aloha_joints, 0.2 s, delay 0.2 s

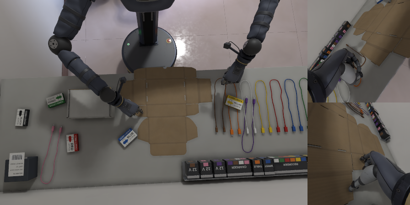R joints 63 40 -76 84 81 -48 -18, 596 -136 814, 0 1 -100, 57 82 1, 68, tips 14 -10 123, 15 101 125, 6 44 74, -10 41 66, -21 40 59. L joints 47 83 -61 108 83 -41 -3, 492 376 875, 2 -1 -100, -89 46 -2, 0, tips 18 -39 107, 19 -52 109, 7 -44 64, -10 -42 58, -22 -41 52. Torso joints 663. Base. Camera 712 -41 1778, -14 2 -99, 9 100 1
[0.820, 1.445, -1.057, 1.891, 1.453, -0.714, -0.059, 0.00, 0.018, -0.039, 0.107, 0.019, -0.052, 0.109, 0.007, -0.044, 0.064, -0.010, -0.042, 0.058, -0.022, -0.041, 0.052, 1.104, 0.707, -1.331, 1.465, 1.421, -0.830, -0.311, 0.71, 0.014, -0.010, 0.123, 0.015, 0.101, 0.125, 0.006, 0.044, 0.074, -0.010, 0.041, 0.066, -0.021, 0.040, 0.059, 0.663, 0.000, 0.000, 0.000]

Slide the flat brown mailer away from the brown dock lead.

[0.788, 1.440, -1.075, 1.880, 1.436, -0.669, -0.065, 0.00, 0.018, -0.044, 0.104, 0.020, -0.047, 0.106, 0.007, -0.044, 0.064, -0.010, -0.042, 0.057, -0.021, -0.040, 0.053, 1.098, 0.719, -1.330, 1.471, 1.426, -0.830, -0.318, 0.46, 0.015, 0.000, 0.126, 0.016, 0.094, 0.127, 0.006, 0.044, 0.069, -0.010, 0.041, 0.061, -0.021, 0.040, 0.055, 0.663, 0.000, 0.000, 0.000]
